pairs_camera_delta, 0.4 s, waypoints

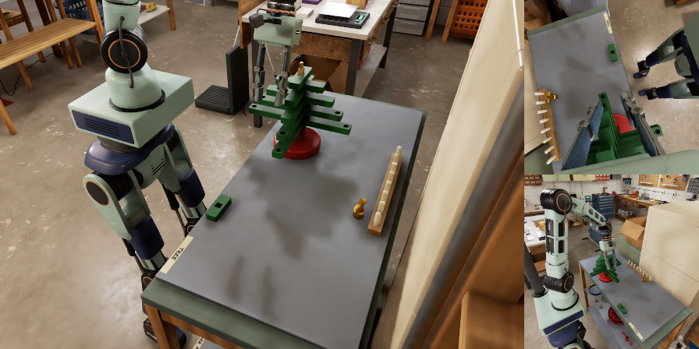R 17 -195 961, -13 91 39, -90 -27 34, 41. Base. Camera 707, -1 -77 -64

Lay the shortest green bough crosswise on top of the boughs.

position x=-68 y=+128 z=+13 rotation rx=+2.3 ry=+1.0 rz=-0.6 | base forward=+0 left=-1 turn_left=+0.0
